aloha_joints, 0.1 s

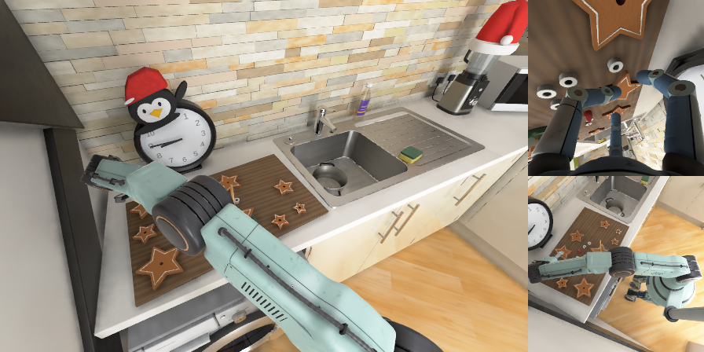R joints -28 59 43 -37 72 79, 666 215 961, 29 -43 -86, 69 -53 50, 51, tips 0 0 139, 34 20 146, -52 30 147. Torso joints 282. Base. Camera 45 170 1539, 64 -36 -68, -49 -87 0
[-0.490, 1.029, 0.744, -0.638, 1.256, 1.387, 0.36, 0.000, 0.000, 0.139, 0.034, 0.020, 0.146, -0.052, 0.030, 0.147, 0.282, 0.000, 0.000, 0.000]

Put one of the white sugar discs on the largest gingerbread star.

[-0.490, 1.029, 0.744, -0.638, 1.256, 1.387, 0.38, 0.000, -0.007, 0.145, 0.034, 0.020, 0.146, -0.052, 0.030, 0.147, 0.282, 0.000, 0.000, 0.000]
